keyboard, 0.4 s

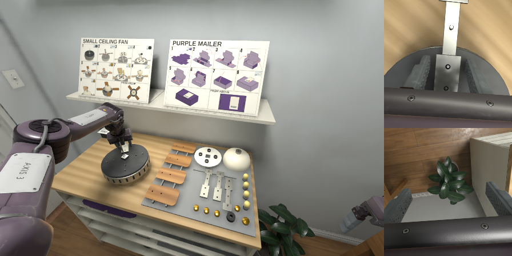R 460 438 155, 0 100 0, -95 0 32, 110. L -383 558 638, -12 94 32, 94 0 35, 51. Base. Head 19 34. Camera 1493, 0 57 83, 100 0 0

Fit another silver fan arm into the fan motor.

L> r23 s2 q1
